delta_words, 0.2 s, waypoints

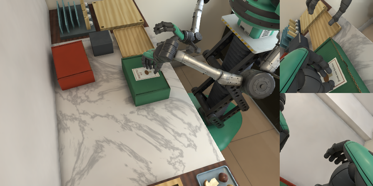R 91 632 837, -95 20 -26, -18 -98 -8, 62, tips 15 8 125, 21 85 126, 4 85 126, -13 86 122, -28 88 109. L 65 671 665, -10 100 -1, 29 2 -96, 14, tips 16 -32 124, 21 -61 125, 4 -61 125, -12 -62 121, -28 -63 110. Base. Camera 779, 0 79 62, 100 0 0

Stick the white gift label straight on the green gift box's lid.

R right 1 tipaway 0 open 1t500500500i500500500m500500500r500500500l500500500 L right 18 up 21 near 37 tipnear 1 tipleft 3 open 28t500516500i500484500m500484500r500484500l499484500 B500500500
